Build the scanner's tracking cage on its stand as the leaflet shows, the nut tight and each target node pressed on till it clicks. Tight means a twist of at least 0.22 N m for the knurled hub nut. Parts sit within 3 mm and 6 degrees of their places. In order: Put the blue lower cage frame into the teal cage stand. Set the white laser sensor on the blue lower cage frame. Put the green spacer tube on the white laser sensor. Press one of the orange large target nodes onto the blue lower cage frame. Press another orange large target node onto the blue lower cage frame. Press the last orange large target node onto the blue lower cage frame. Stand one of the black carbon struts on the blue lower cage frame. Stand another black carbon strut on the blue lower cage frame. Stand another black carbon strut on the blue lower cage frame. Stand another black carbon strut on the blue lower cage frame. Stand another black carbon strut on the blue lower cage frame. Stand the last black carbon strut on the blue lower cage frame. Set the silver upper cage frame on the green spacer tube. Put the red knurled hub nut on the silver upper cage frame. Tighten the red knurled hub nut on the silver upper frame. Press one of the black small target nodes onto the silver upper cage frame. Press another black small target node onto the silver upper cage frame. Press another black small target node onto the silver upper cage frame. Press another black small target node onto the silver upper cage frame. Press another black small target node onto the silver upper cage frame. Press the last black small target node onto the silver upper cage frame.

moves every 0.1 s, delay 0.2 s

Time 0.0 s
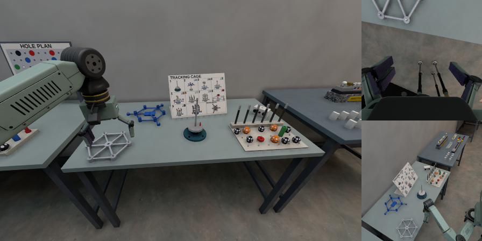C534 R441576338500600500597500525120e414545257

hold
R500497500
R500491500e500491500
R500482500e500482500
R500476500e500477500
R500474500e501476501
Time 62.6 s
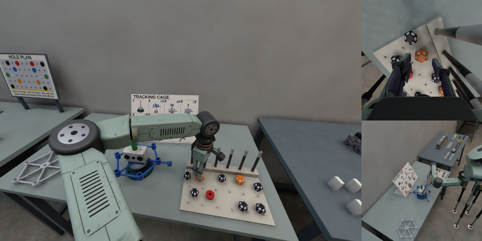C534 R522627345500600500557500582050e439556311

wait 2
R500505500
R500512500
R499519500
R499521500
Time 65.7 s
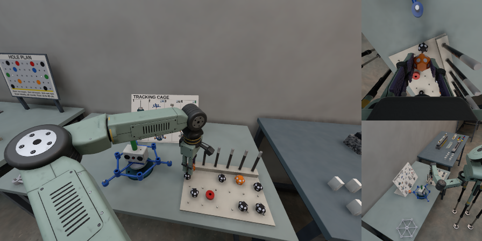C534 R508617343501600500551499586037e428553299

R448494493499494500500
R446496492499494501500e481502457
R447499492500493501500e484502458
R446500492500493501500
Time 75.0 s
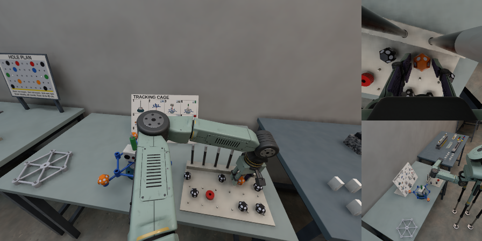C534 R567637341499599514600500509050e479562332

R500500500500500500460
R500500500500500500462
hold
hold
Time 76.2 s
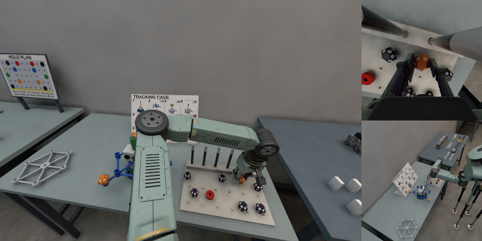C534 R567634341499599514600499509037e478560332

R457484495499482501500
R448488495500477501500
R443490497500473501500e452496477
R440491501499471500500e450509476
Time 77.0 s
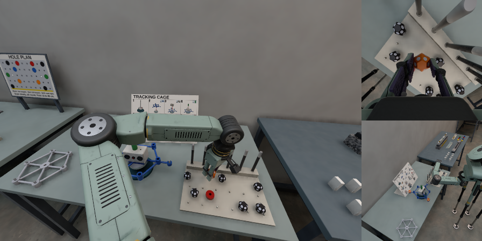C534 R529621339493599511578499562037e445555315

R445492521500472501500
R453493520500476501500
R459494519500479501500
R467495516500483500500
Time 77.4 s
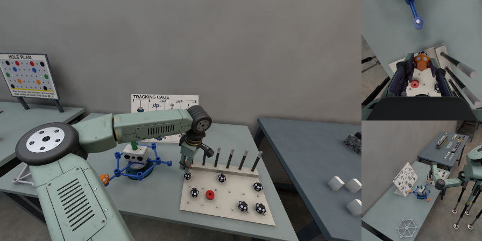C534 R504618347488599506546500589037e431553302

R475496512500487500500
R484498508500491501500
R490499505501494501500
R496499503
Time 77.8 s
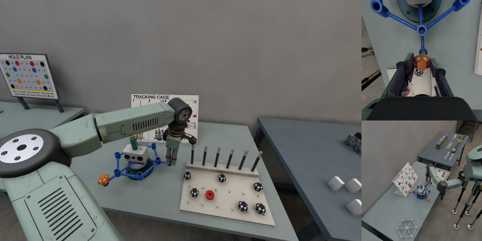C534 R489616354487599503521500598037e427552296

hold
R500500500
hold
hold
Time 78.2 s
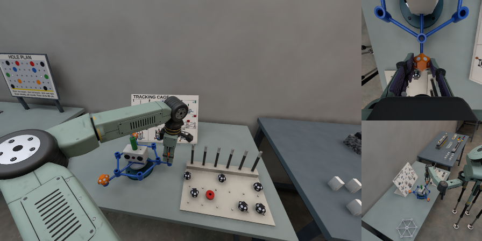C534 R487615356486599503516499599037e426552295

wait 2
R500502500
R500506500499500500500
R500509500
R500510500
R500510500501500501500
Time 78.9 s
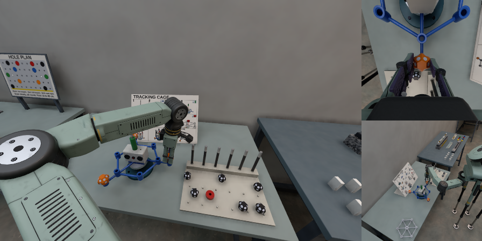C534 R487617355486599502516500599037e426552295

R500509500501500503500
R501509500500500504500
R500511500500500503500
R500512500
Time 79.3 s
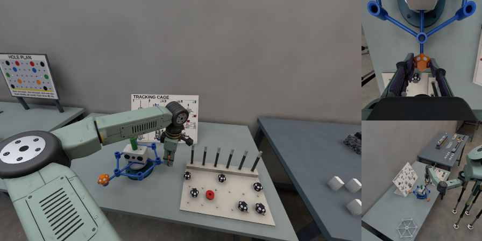C534 R487620356484599503516500599037e427553297

R499512500
R499512500
hold
hold
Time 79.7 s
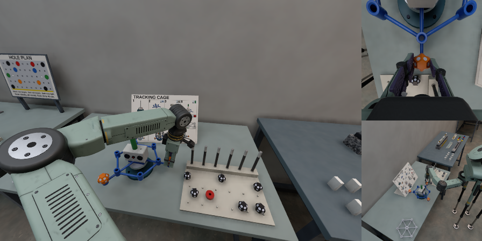C533 R487622356481598504516499599037e428553299

R499506500
R499500500
R498497500499500496500
R498495500499500495513
R498497500
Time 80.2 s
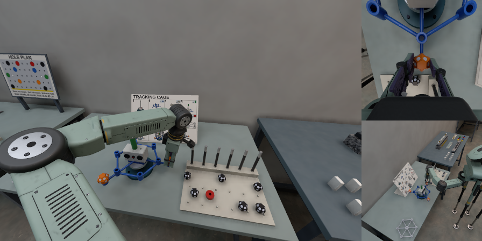C534 R487622356481598503516500599037e428553298

hold
hold
hold
hold
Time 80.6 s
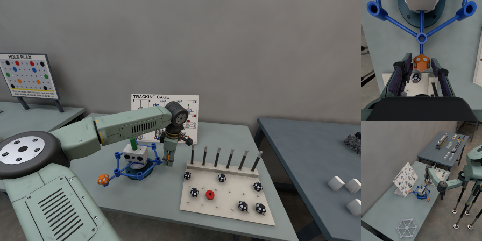C534 R486620355486599503516500599049e426554296

R501499500
R502494500
R503487500
R505479500499499499500
R509474501499499499476
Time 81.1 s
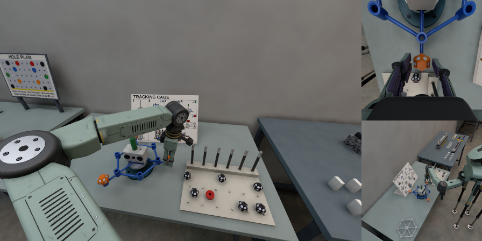C534 R487619355486599503516500599050e426553296

R519473504500497497500
R530475507500494495500
R537478510499492494500
R540480512499492494500
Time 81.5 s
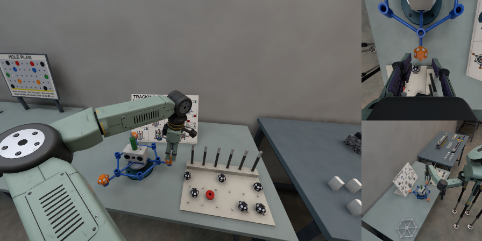C534 R492609356488599502513500599046e429549298

R536484511500493494500
R529488509500494495500
R520493506500496496500
R512496504
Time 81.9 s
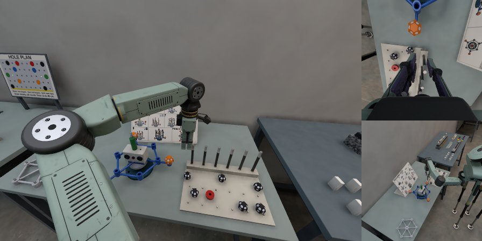C534 R508600361497600500502500600026e438546306

R506498502
hold
hold
hold
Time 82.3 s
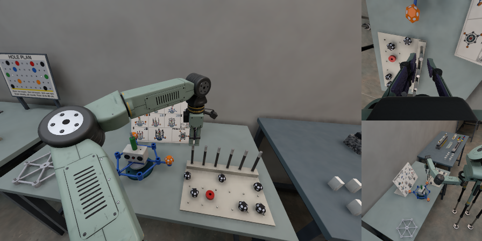C534 R514598363500600500498500600026e442546309

hold
R499507499500499500500
R499516499
R499523499
R499527499
R500522500
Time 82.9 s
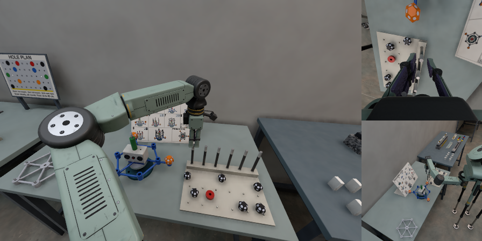C534 R514601363500600500497500600026e441547309

R500515500
hold
R500502500
R500500500
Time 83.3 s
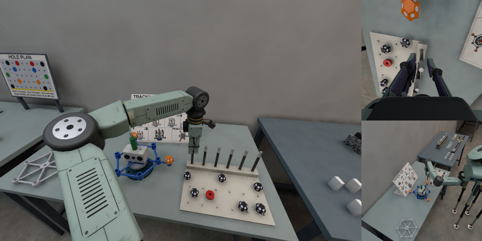C534 R514610362500600500498500600026e440551310

R500500500500500500474
hold
hold
hold
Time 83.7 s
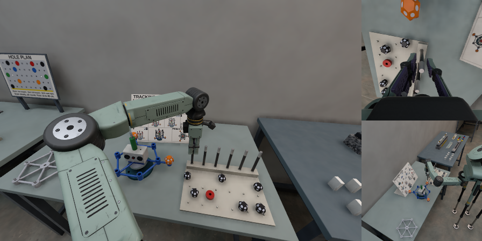C534 R514611362500600500498500600022e440551310

hold
hold
hold
hold
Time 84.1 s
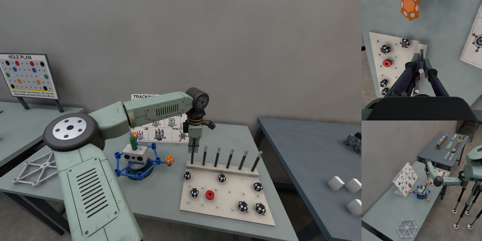C534 R514610362500600500498500600010e440551310

hold
hold
R500494500
R500486500
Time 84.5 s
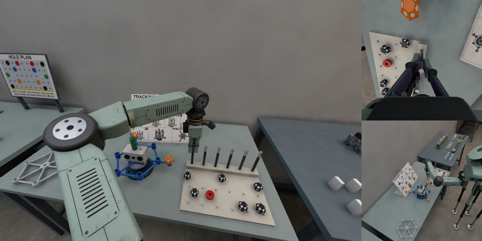C534 R514611362500600500498500600009e440551310

R499479500
R498475501
R492468504
R483463507
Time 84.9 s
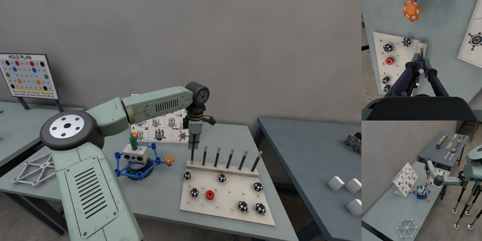C534 R513604362500600500498500600009e441549309

R470466511500499500500
R459472515
R452482518500499500500
R448489520500498501500
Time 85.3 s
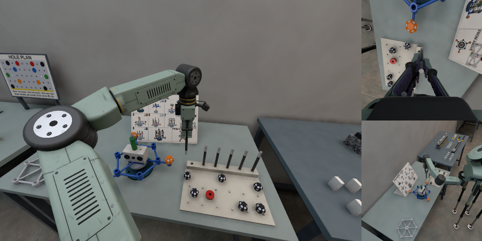C534 R504589366501600500497500600009e439544306

R447495521
R447499520500499501500
R446502519501498501500
R446503516
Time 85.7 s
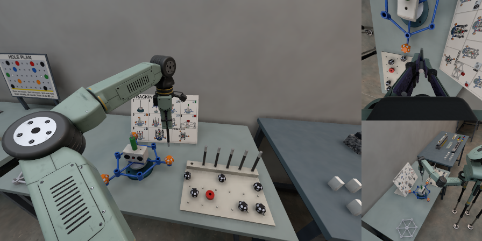C534 R481585375500600499495501600009e435545301

R445503512500499501500
R444503508500499501500
R443503501500498501500
R444502494
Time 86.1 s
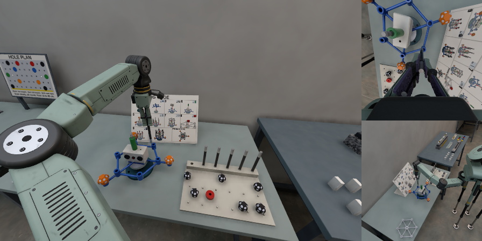C534 R458586381500600499493501600009e431548299

R447502485501499501500
R449503478500498500500
R458502474
R466501474
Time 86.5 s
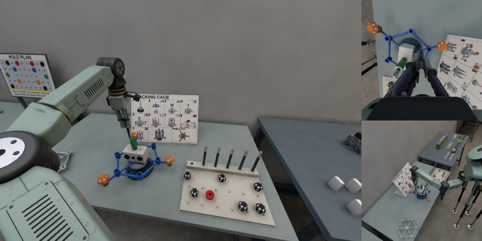C534 R434587377500600500491500600009e425550292

R479501480500499501500
R488501487
R495500494
hold
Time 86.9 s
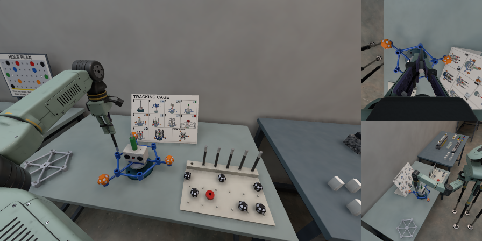C534 R421588367499600500489500599009e418551281

R500500500
R500500500
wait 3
R500502500
R500505500
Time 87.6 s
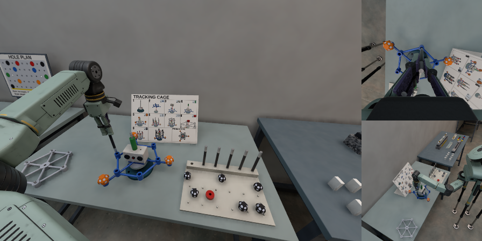C534 R421588366499600500489500599009e418551279

R500506500
R500506500
R500507500
R500510500
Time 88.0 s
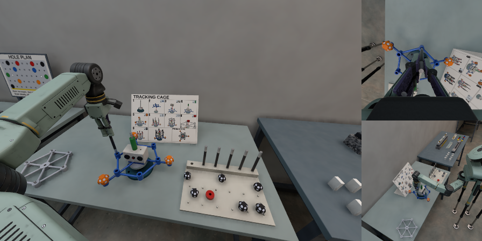C534 R421590366499600500489500599009e417552279

R500512500
R500513500
R500509500
R500506500
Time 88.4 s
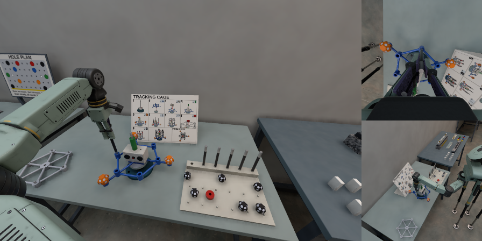C534 R421594366499600500489500599009e416554278

hold
hold
hold
R500500500500500500517
hold
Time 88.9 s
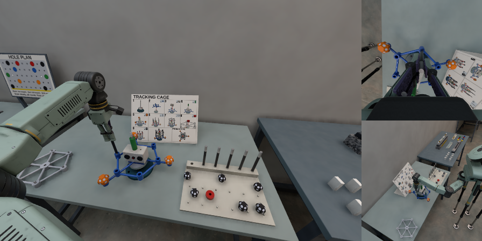C534 R421596366499600500489500599009e416555278

hold
hold
hold
hold
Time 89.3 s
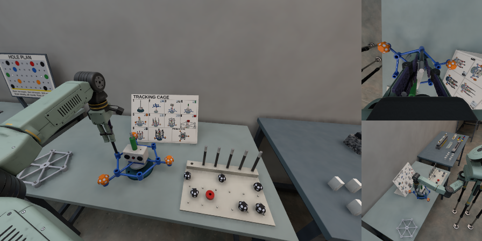C534 R421596366499600500489500599024e416555278

R500497500
R500490500
R500479500
R501467500
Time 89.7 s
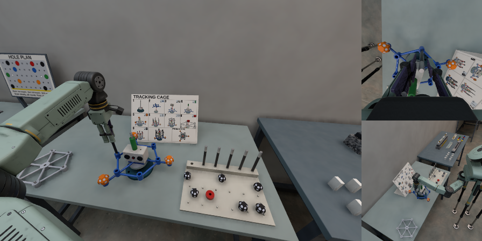C534 R421596366499600500489500599026e416555278

R507463500
R516467499
R529475498500501500500
R541484498
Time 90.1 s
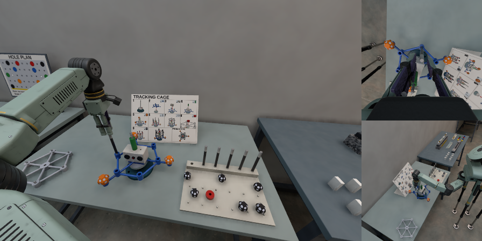C534 R422584366499600500489500599026e419549280

R551492498499501500500
R554499497499501500500
R554504497500501499500
R554507497500502499500
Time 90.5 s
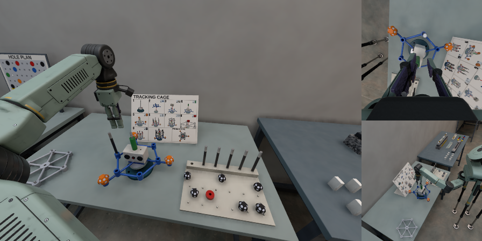C534 R438576365499600500490500600026e422544282

R554509497
R554511497500501499500
R552512497500501499500
R553513497500501499500e513496516
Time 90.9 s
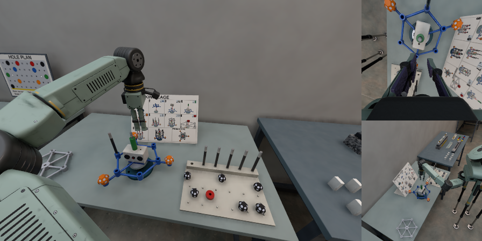C534 R462579364499600500492500600026e425543286

R552514497500501499500
R553515497500502499500e514507525
R552515498e514515529
R552516498500501499500e518511528
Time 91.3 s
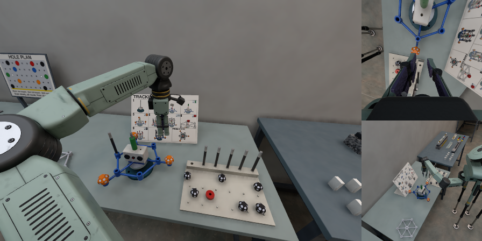C534 R485584362499600500494500600026e430541293

R552516497500502499500e521505525
R550516497
R547516497501501500500
R541514498501501500500
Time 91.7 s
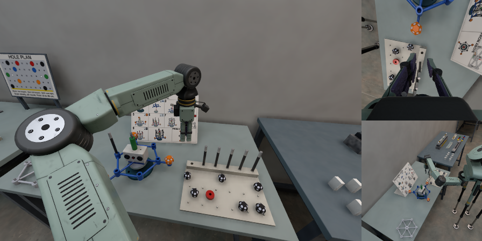C534 R507591361500600499496501600026e439545305

R533510498
R520507499
R510504500500501499500
R504501500
